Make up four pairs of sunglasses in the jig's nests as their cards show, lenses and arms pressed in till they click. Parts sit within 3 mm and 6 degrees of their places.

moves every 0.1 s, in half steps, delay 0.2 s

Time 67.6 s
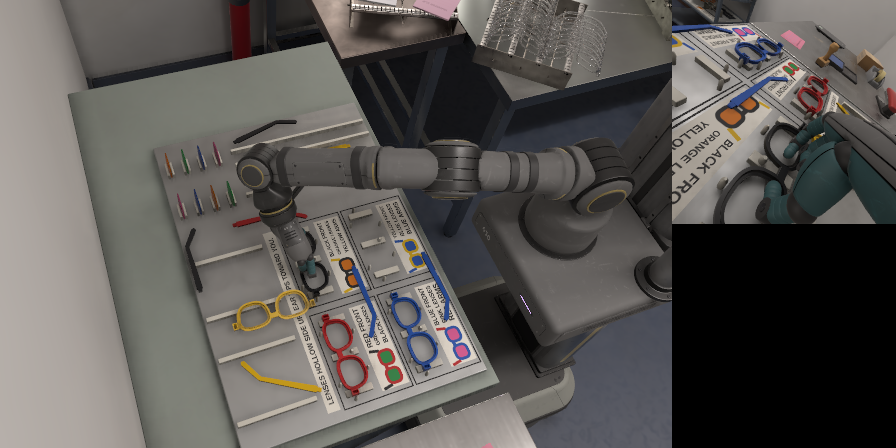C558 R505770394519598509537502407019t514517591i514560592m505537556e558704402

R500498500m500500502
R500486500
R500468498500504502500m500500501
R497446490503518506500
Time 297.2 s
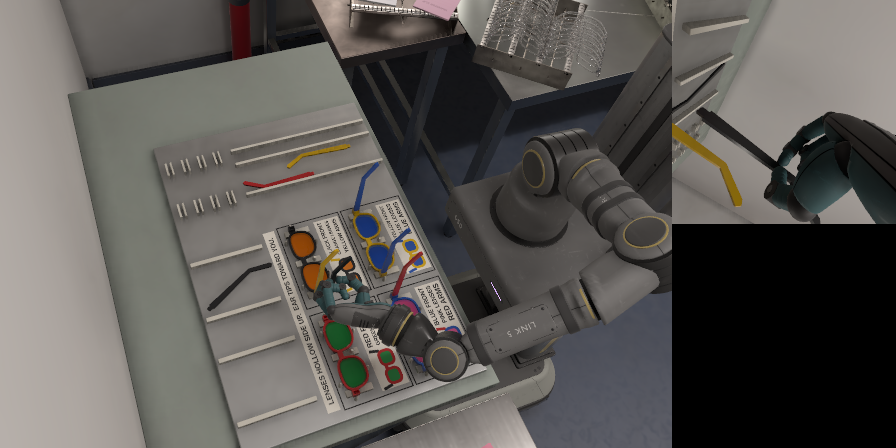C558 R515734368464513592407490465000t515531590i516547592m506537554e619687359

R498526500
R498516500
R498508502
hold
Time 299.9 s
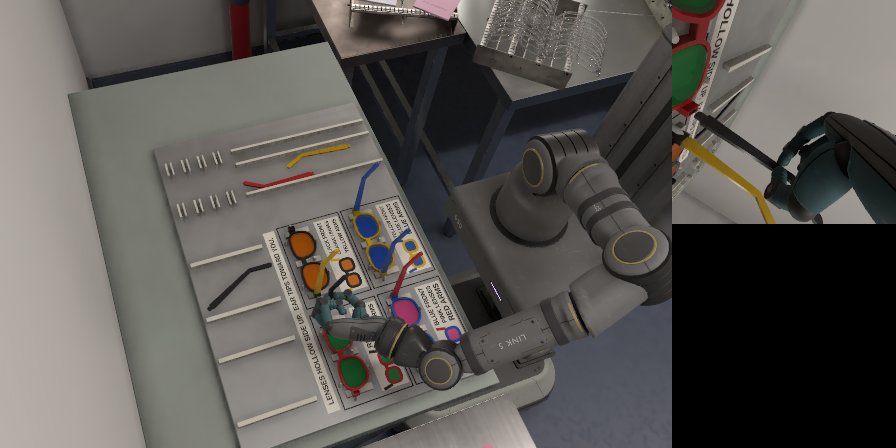C558 R514744367462518591407492463000t515531590i516547592m506537554e618692357

R498510502
R500508502
R500508500
hold
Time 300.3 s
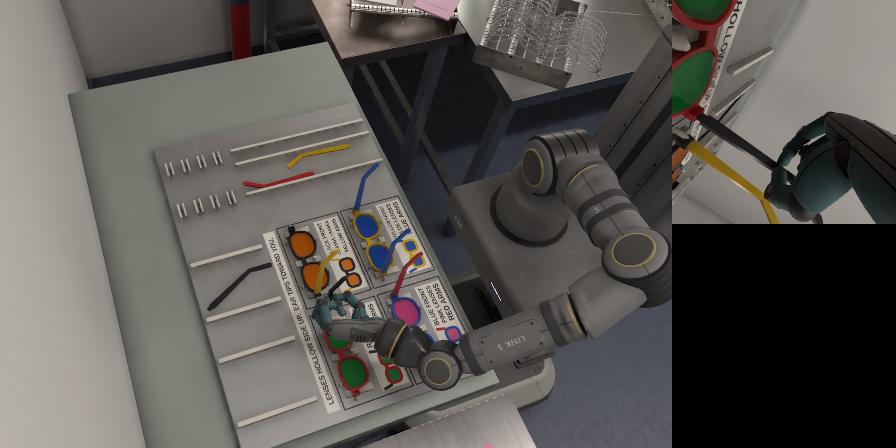C558 R514746367462518591407492463000t515531590i516547592m506537554e618693356

hold
R498500502
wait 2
Rt501503499i500497499
Rt499500500i500499500
Rt500499500i500501500
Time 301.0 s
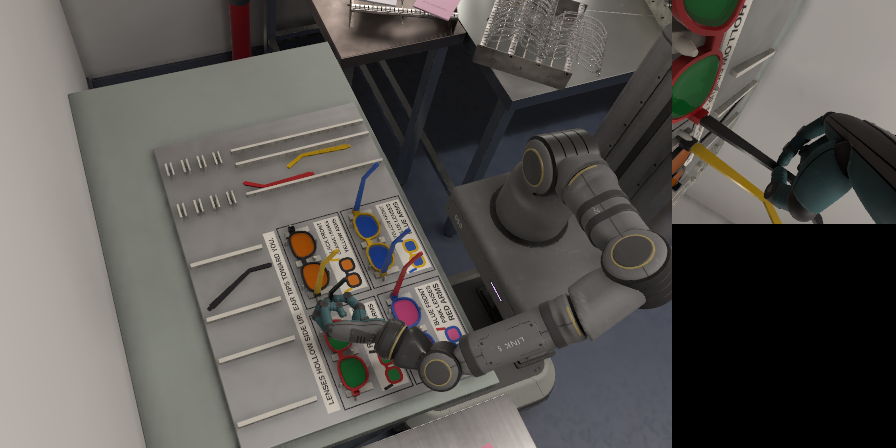C558 R514747367462518591407492463000t515531590i516547592m506537554e618693356

Rt500498500i500502500
Rt500497500i500503500
Rt500492500i499509500m500499504
Rt500494500m500499506
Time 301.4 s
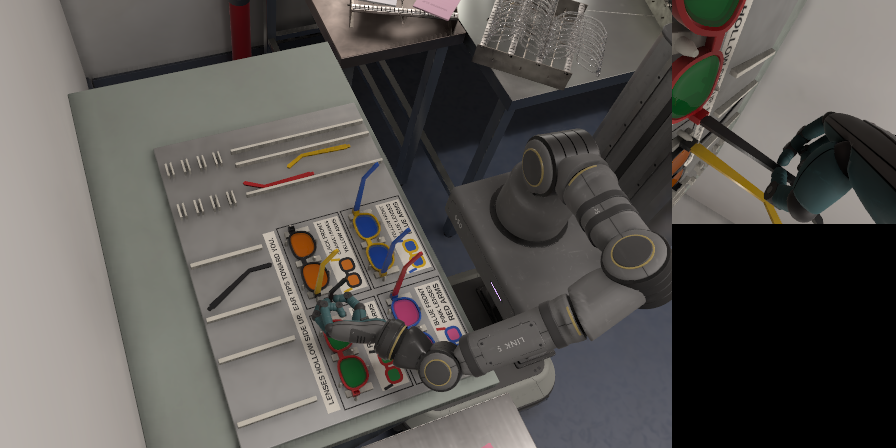C558 R514747367462519591407492463000t515530590i516548592m506537554e618693356

Rm500499506
Ri499502500m500501505
hold
R499494496498502500500
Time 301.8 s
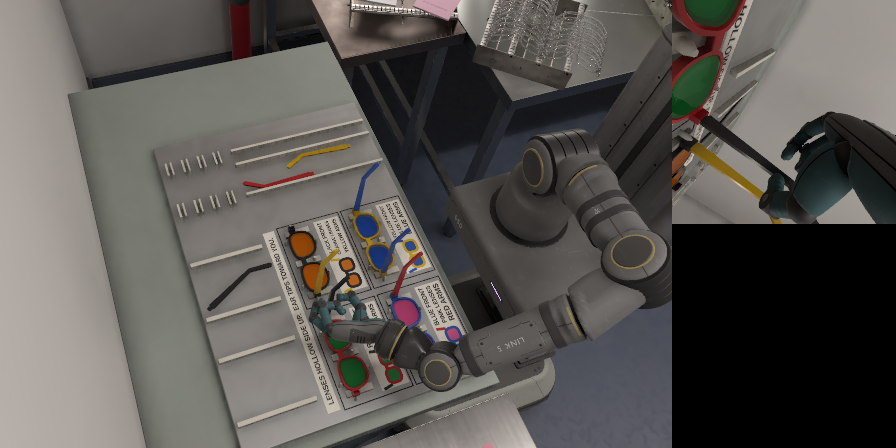C558 R514747367462518591407492463010t515523590i515556592m506536560e618693356

R500484484494504501500
R493462479482510503500
R481432483468518505500
R467410495456524505500
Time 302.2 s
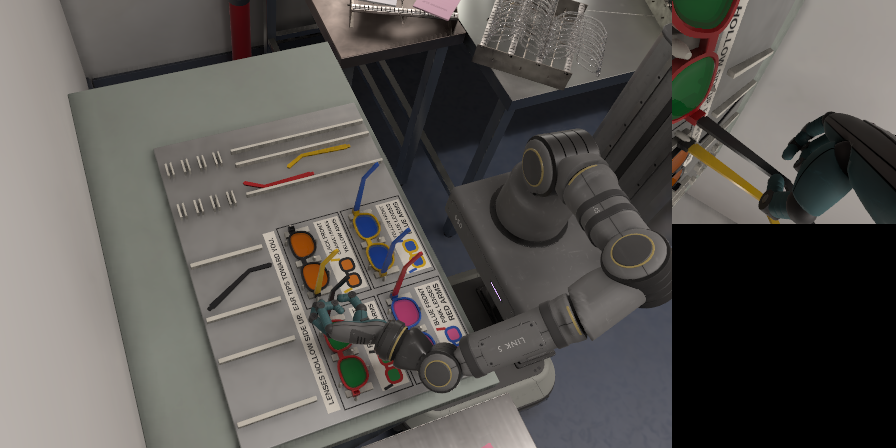C558 R514745365463520591407491465011t515523590i515556592m506537562e617691357

R457400511452526505500
R449408526450528506500
R447420535449528508500
R443446539449530508500
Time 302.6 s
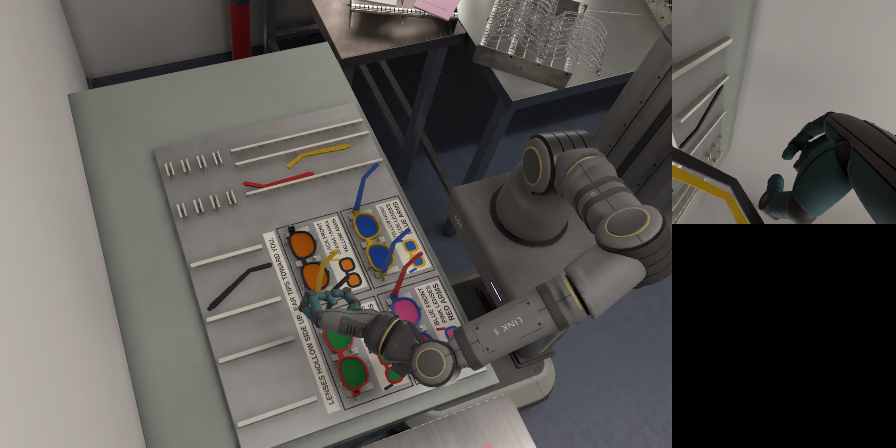C558 R510732364474540588404482480011t515523590i515556592m506537562e611682361

R443474539449528508500
R444510541449528508500
R446542541449528508500
R446570543448528506500
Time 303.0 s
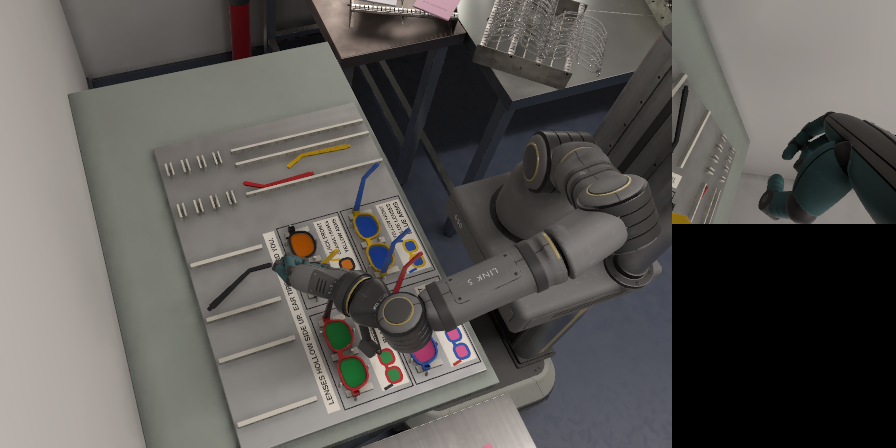C558 R499722370488569572404475508011t515523590i515556592m506537562e599674367

R446588543448528506500
R448598542448528506500
R448602540449528508500
R448604542449528508500
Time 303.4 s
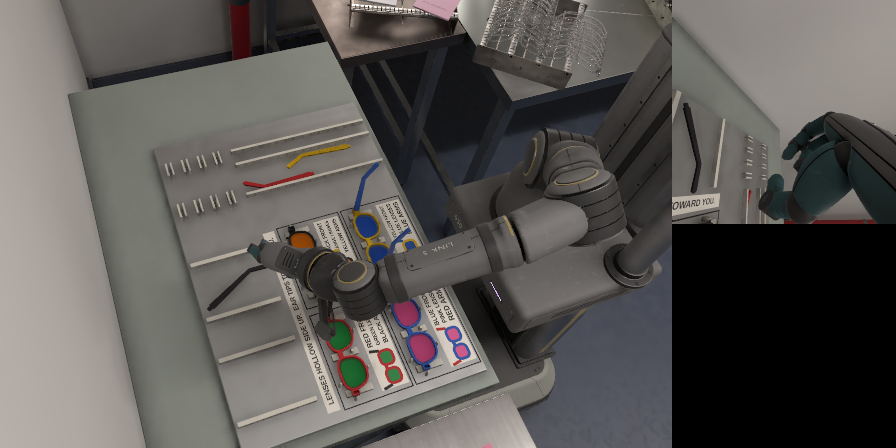C558 R491734376495586551408477531011t515523590i515556592m506537562e591676368

R450604542449528508500
R455592539454524505500
R464574532462520506500
R475548520474512504500
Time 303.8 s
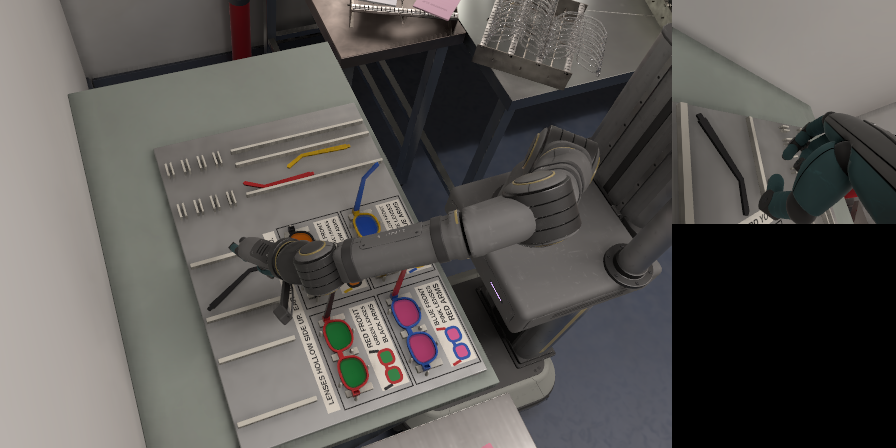C558 R482753383497598521416486553011t515523590i515556592m506537562e578681371

R487526510
R497508505496502501500
hold
hold
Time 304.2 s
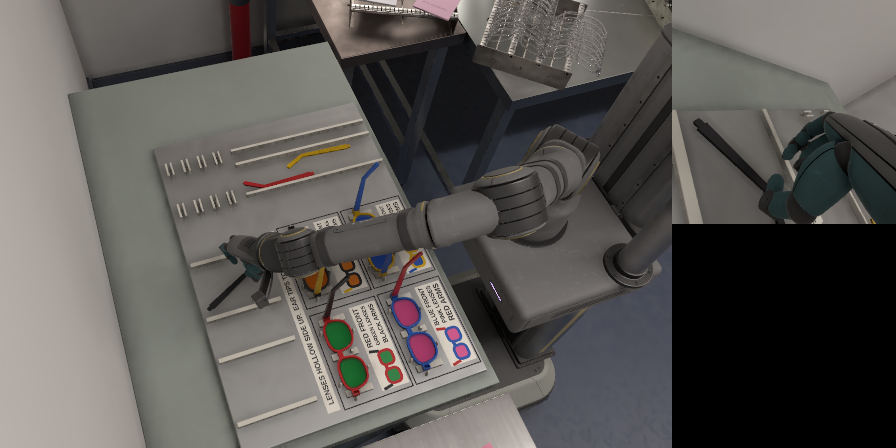C558 R476764386496600503422495563011t515523590i515556592m506537562e571684374

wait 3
R500498500
hold
hold
R500520502t500501500i500499499
R500538502t500504499i500496498m500500499
R500546502t500501500i500499500m500500501
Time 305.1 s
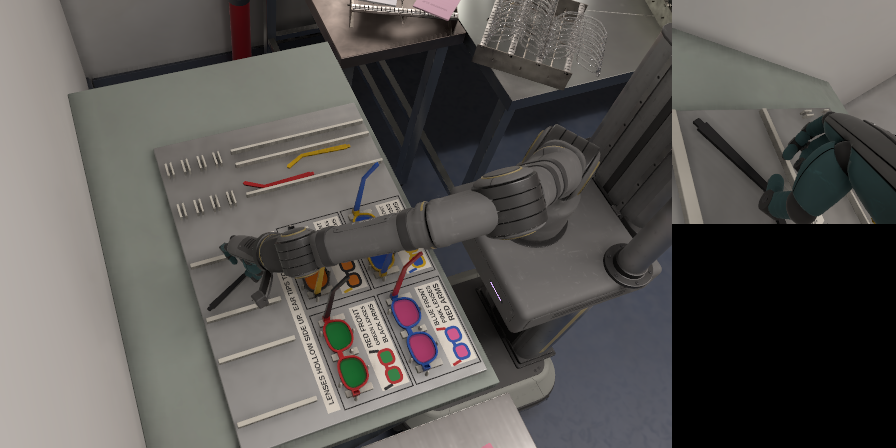C558 R477764386496600504422495563011t515523590i515556592m506537562e571684374

R498538502t500503499i500497499m500500499
R498526502t501506498i501494498m500500497
R498518502t500499500i500500501m500500501
R500510502t500502500i500498500m500499500
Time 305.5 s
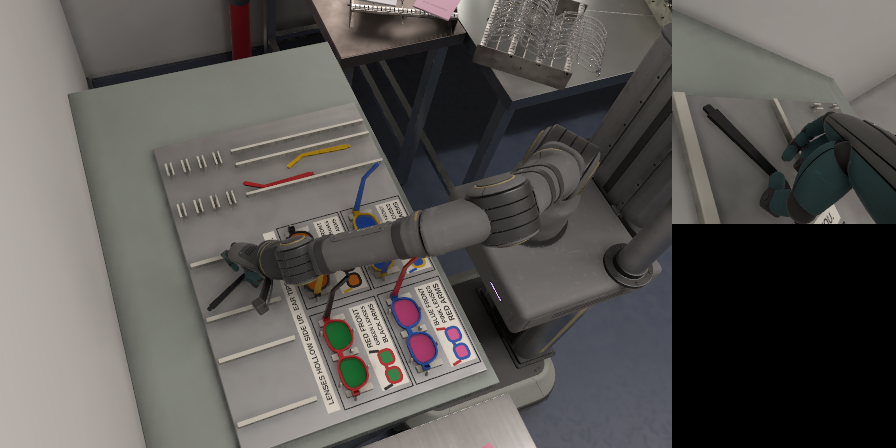C558 R477771386496600504422495563008t515525590i515554591m506537562e569688373

Rt499497502i499503502m500500502
hold
Rt500497502
Rt500496502
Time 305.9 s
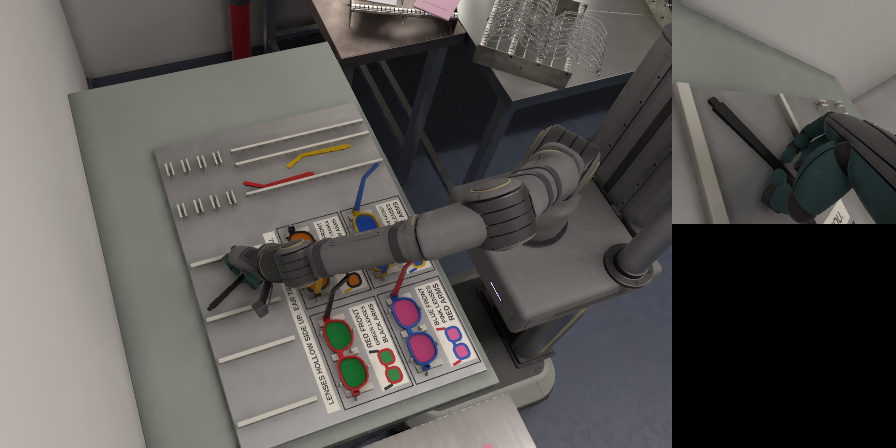C558 R477773386496600504422494563004t515528589i515552591m506537562e569689372

Rt500500502i500498501
Rt500503501i501496501
Ri501495500
Rt500504500i501495500
Ri500495500
Rt500503500i500495500
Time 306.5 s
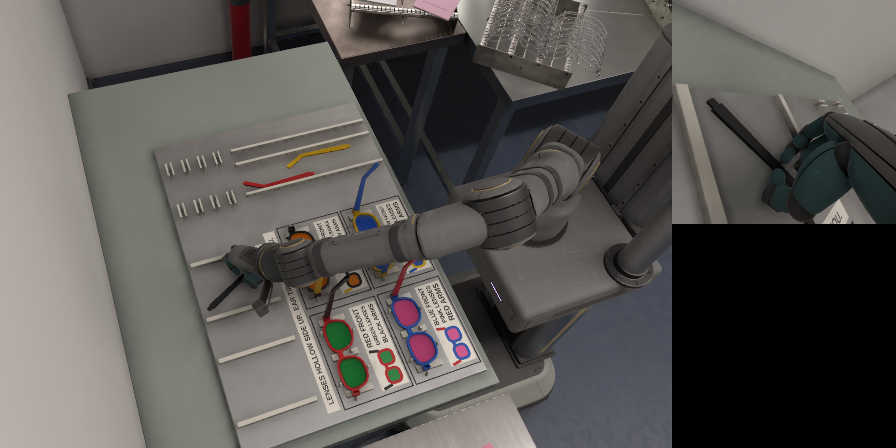C558 R477773387496600503422494563002t515529591i515550592m506537562e569689373

Rt500499500i500499500
Rt500501498i500498498m500500499
Rt500503498i500497498m500500497
R500502502i501496498
R500500502m500500497
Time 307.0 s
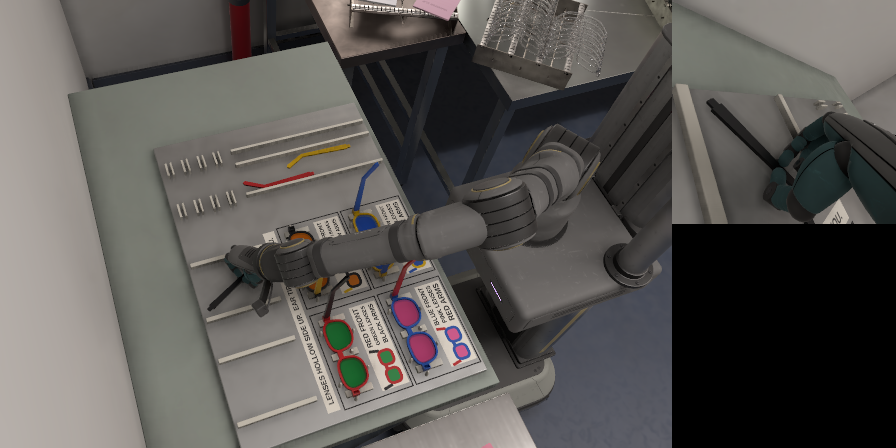C558 R477773387496600504422494563000t515530590i516547592m506537562e569689372

Rt500504499m500500497
hold
R500498500t500506498i500495498m500500497
R500496500
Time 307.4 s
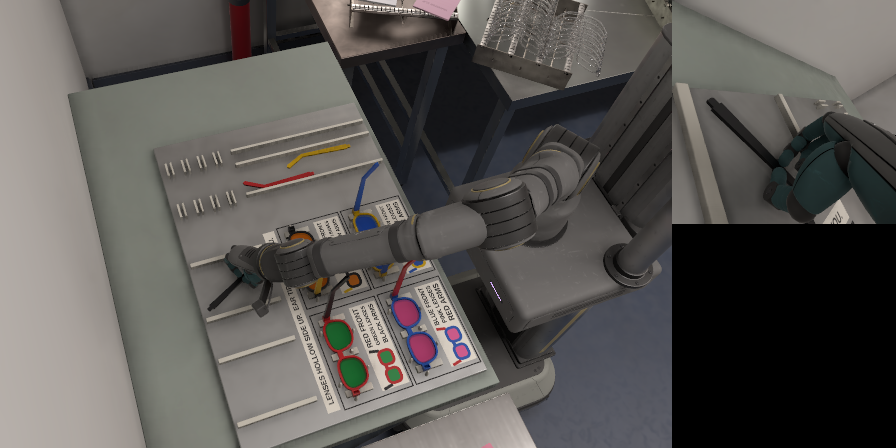C558 R477773387496600504422495563000t515530590i516546591m506537558e569689373

R500486502i501494497m500500498
R500476502
R498464502t501506497m500501498
R498458500
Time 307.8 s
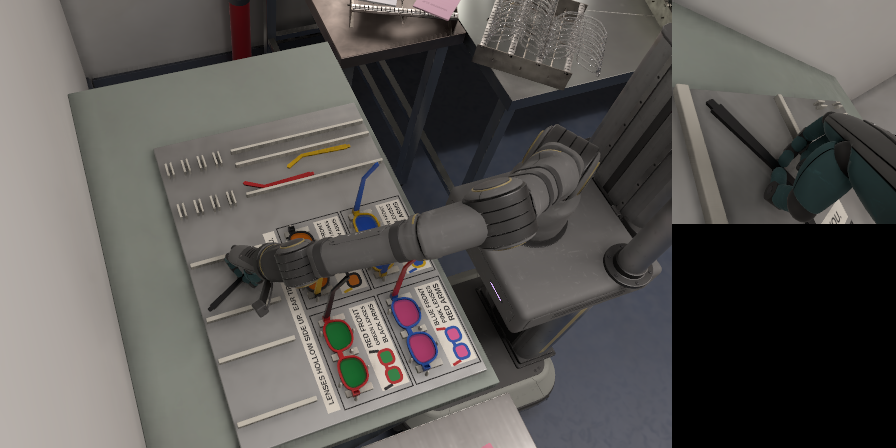C558 R477772386496600504422495563000t515530590i515546592m506537555e569688373

R498468502
R500484502
hold
hold
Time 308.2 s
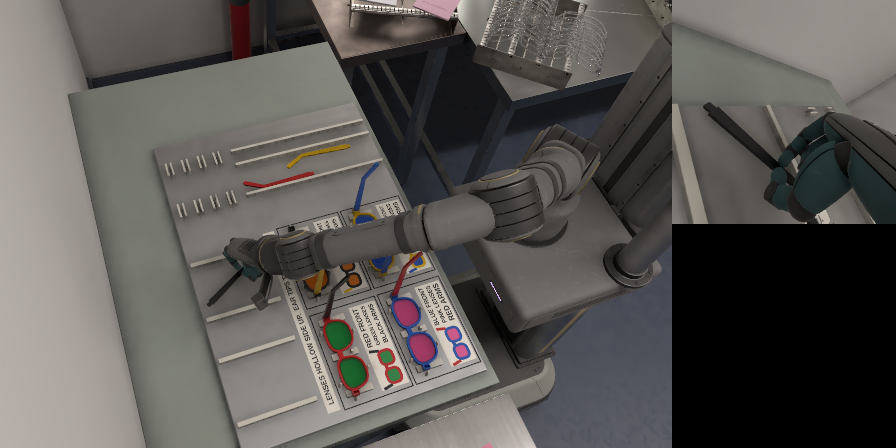C558 R477766387496600503422495563000t515530590i516546592m506538553e570685374

R512482484512494498500
R527462467524486496500
R543434449538480494500
R550416444545476493500
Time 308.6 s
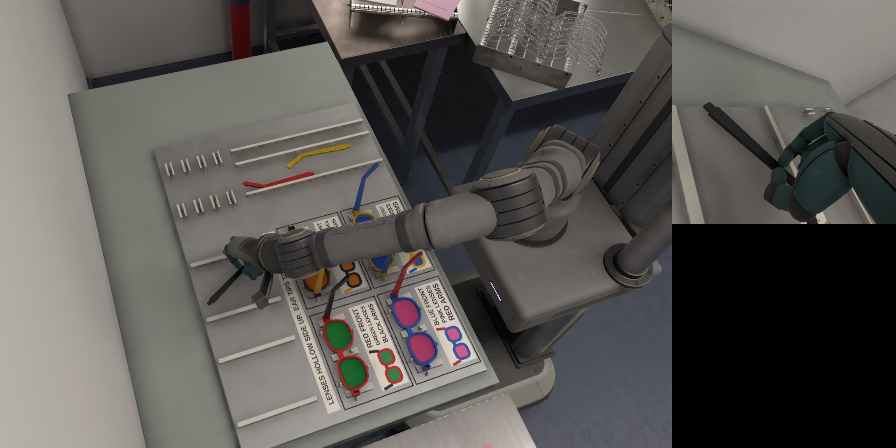C558 R477765386496600505422494562000t515530590i516546592m506538553e571684373

R553404437549474492500
R557406437551474492500
R559414434553472492500
R561426434553472492500
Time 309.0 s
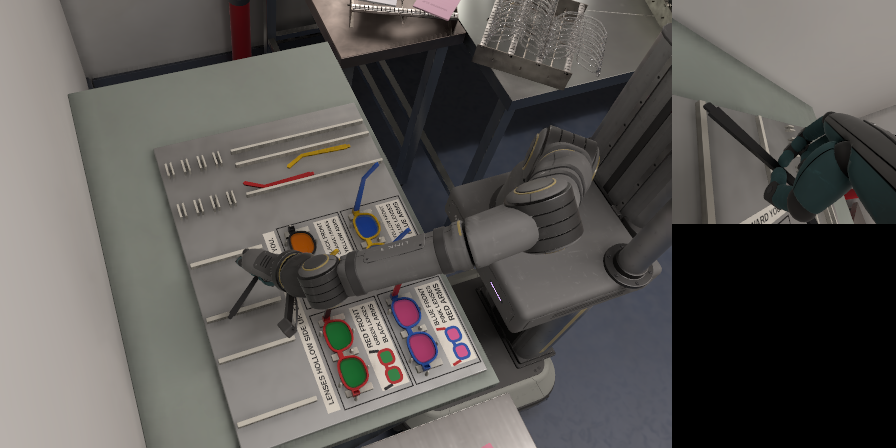C558 R486751377497595531413483547000t515530590i516546592m506538553e583681368

R560442432553472490500
R561456434555472491500
R561470434555472491500
R561480434555472491500
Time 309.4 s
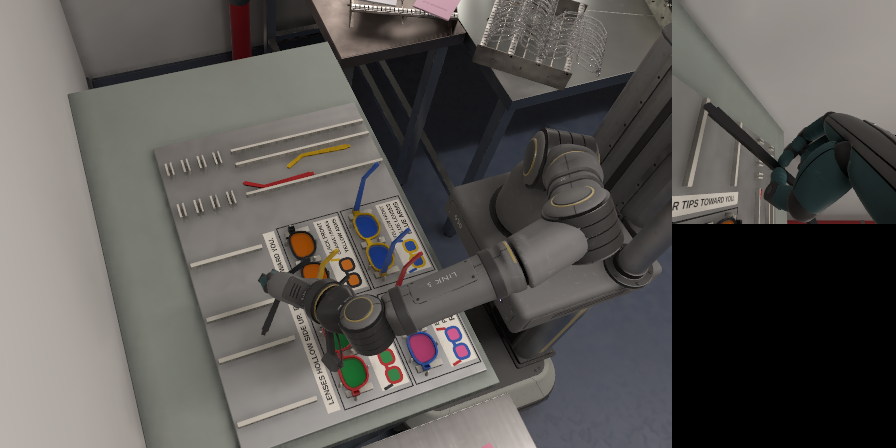C558 R497736365494580559406475523000t515530590i516546592m506538553e594680364

R561494436553472492500
R563508438553472492500
R563526438553472492500
R563538436555472491500
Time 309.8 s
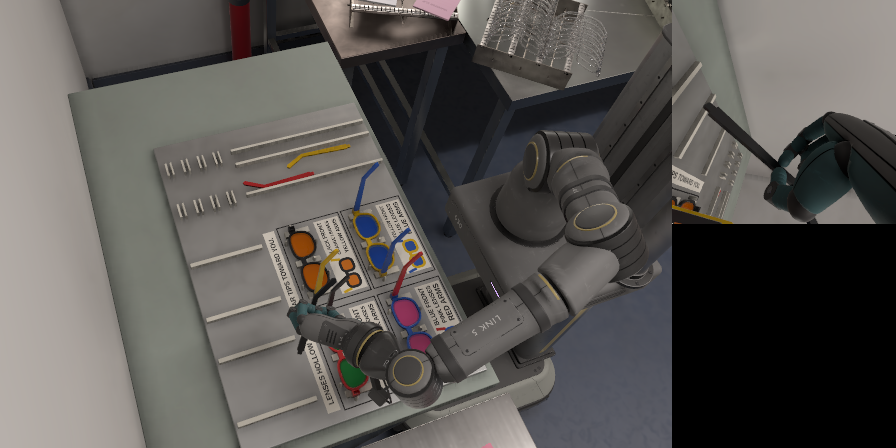C558 R508731353484556582403477497000t515530590i516546592m506538553e603684360

R561546438553472492500
R560548442551474492500
R550540454541478492500
R535528466531484493500
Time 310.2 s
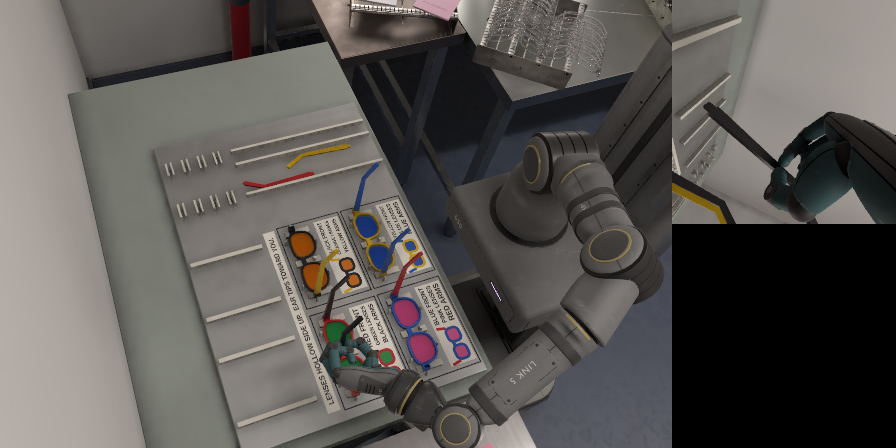C558 R519736342471526592405487473000t515530590i516546592m506538553e611692356

R519520481518490497500
R507514493508496499500
R502508500
hold
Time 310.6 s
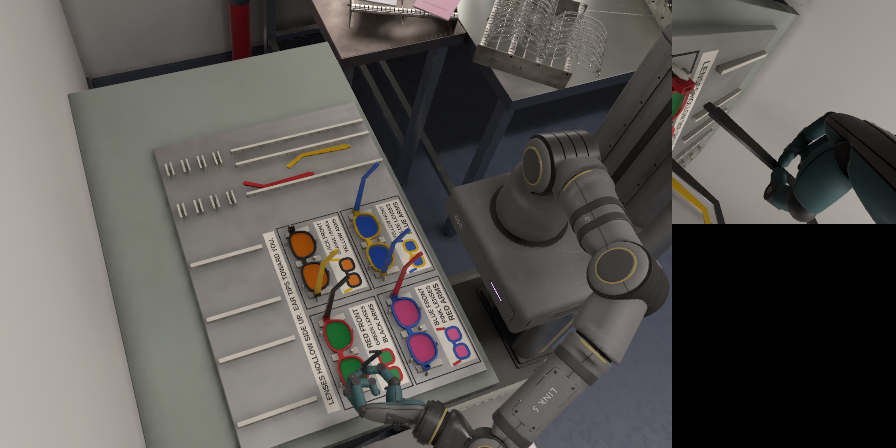C558 R526741334460507592408498460000t515530590i516546592m506538553e615698354

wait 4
R496500503
hold
hold
hold
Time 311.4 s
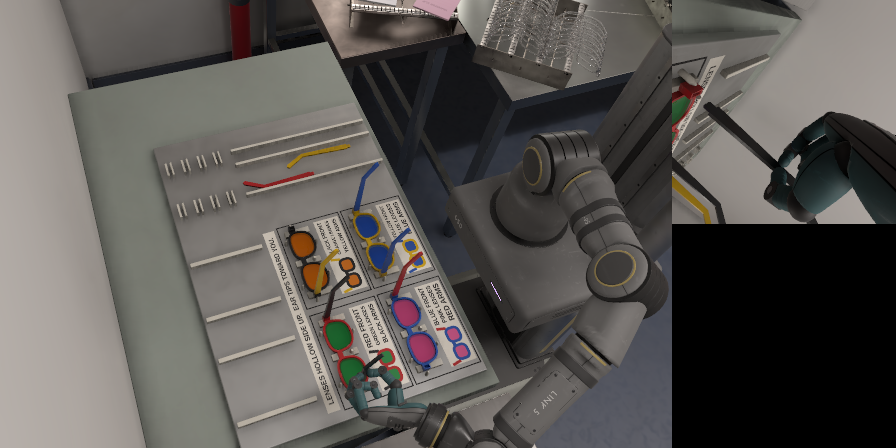C558 R527743334460506592408499460000t515530590i516546592m506538553e615699354

R498506500500506500500
R496514501500510500500
R496518501
R498512500500504500500
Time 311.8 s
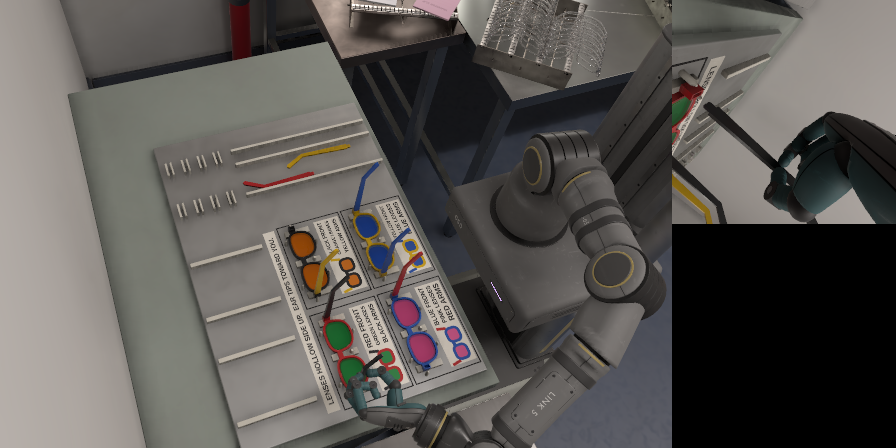C558 R527744334463506593407499463000t515530590i516546592m506538553e613701353

R498510502
R498508502
R498508502
R498506502
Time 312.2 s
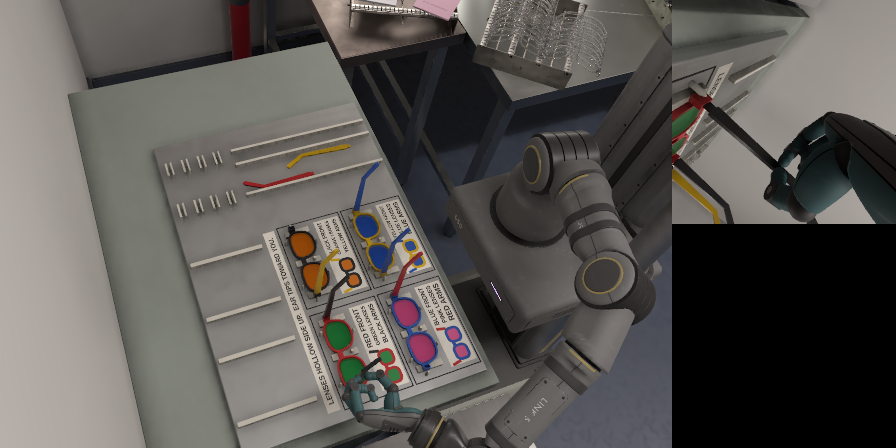C558 R526746334465506593406499465000t515530590i516546592m506538553e612703353

hold
hold
hold
R500500500t501505498i501495498
Rt500502499i500498499
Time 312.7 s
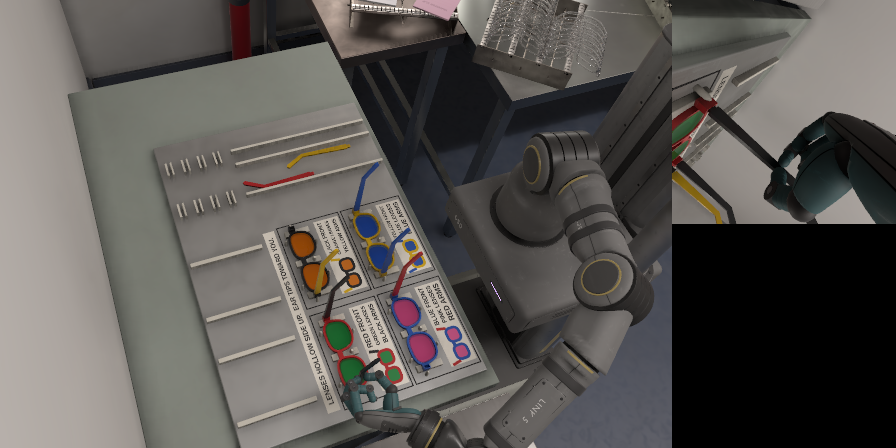C558 R526747334465506593406499465000t515530590i516546592m506538553e612703353

Rt500499500i500501500
Rt500498500i500502500
Rt500497500i500503500
Rt500495500i499506500m500499502
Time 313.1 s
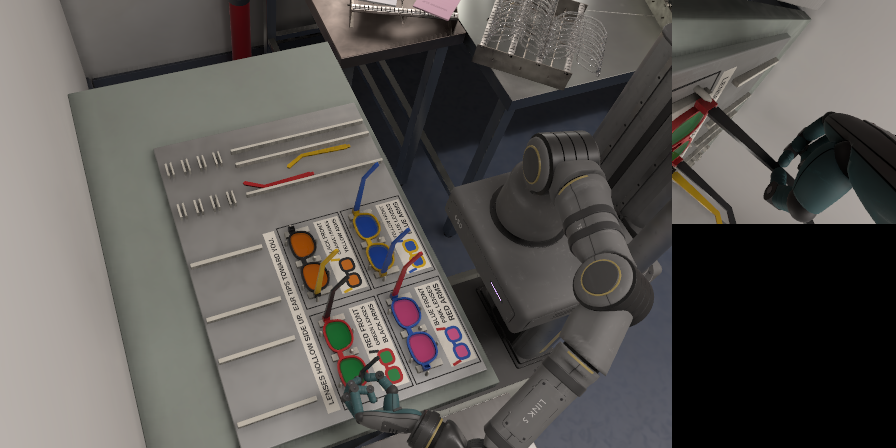C558 R526747334465506593406499465000t515530591i515547592m506538553e612704353

Rt500493500i499508499m500499505
Rt500495500i499507500m500499506
Rm499500506
hold
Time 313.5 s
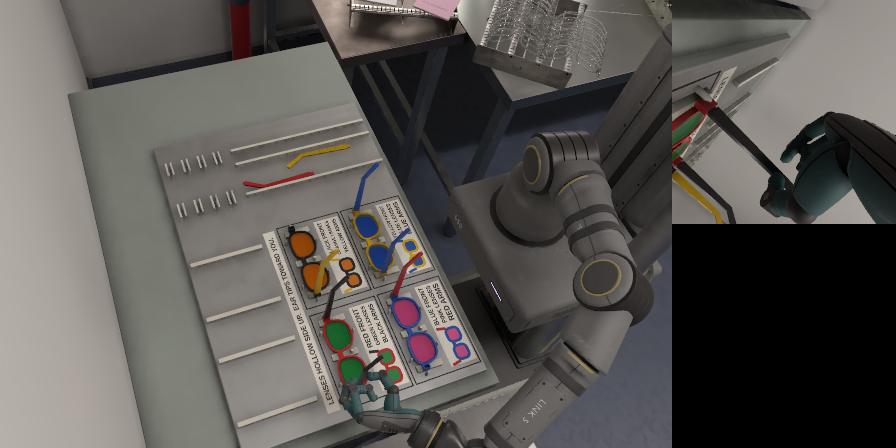C558 R526747334465506593406499465010t515523590i515555591m506537558e612704353

R500498500m500500503
R503492491
R507482479m500500501
R510456470497500494500
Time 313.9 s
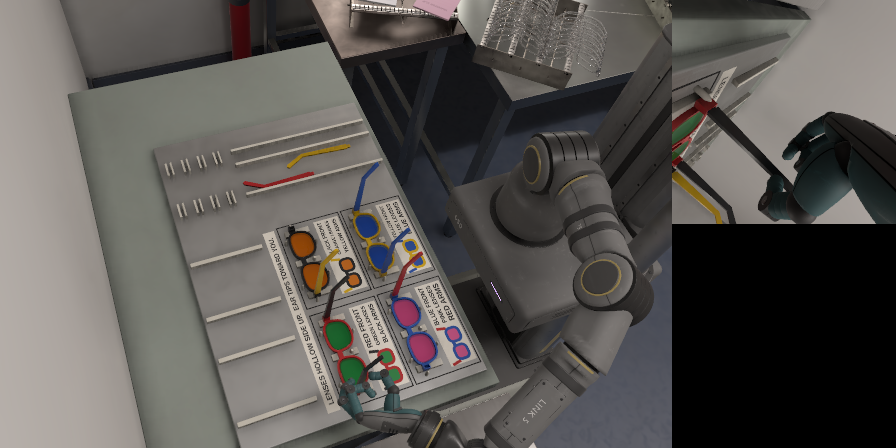C558 R527747334465506593406499465012t515522590i514557592m505537562e612704353

R510430470494500487500
R496408499488500474500
R479406536484500462500
R461432577481500454500
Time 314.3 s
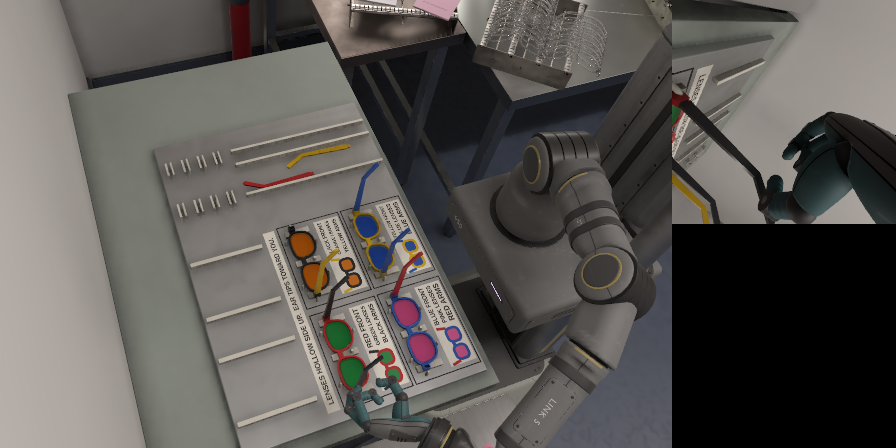C558 R528736329465512593407505465012t515522590i514557592m505537562e611696354

R451468603478500451500e481386564
R447500615476500451500
R448514619476500451500
R450518621476500451500
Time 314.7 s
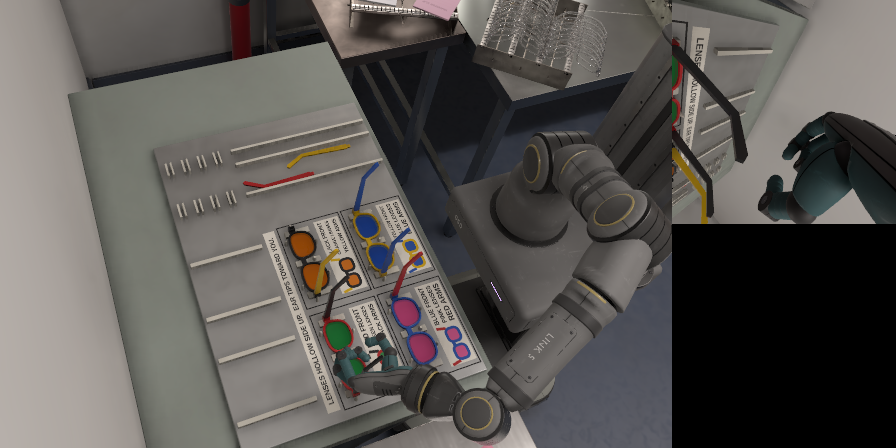C558 R522728342471531591410525463012t515522590i514557592m505537562e609679362

R450518623476498449500
R450520621472496450500
R448522619470496452500
R443524618465494457500
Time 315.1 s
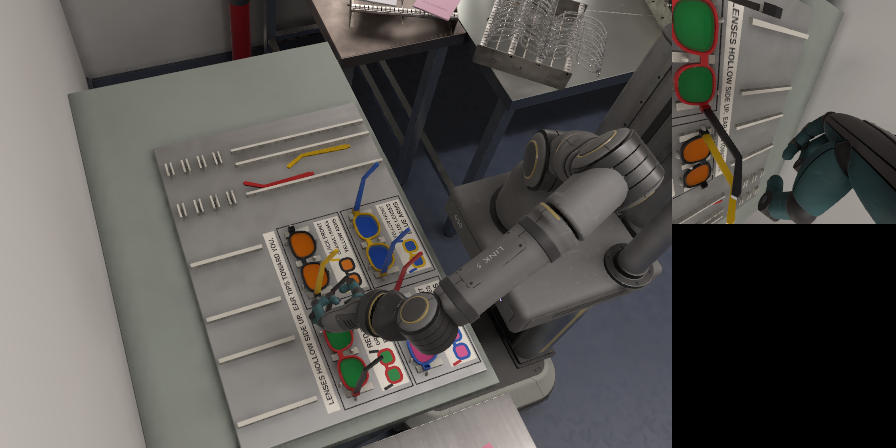C558 R513733364484551584422546457012t515522590i514557592m505537562e600665376

R441528616462490463500
R439532617459488472500
R437536615458486480500
R437538615455486487500
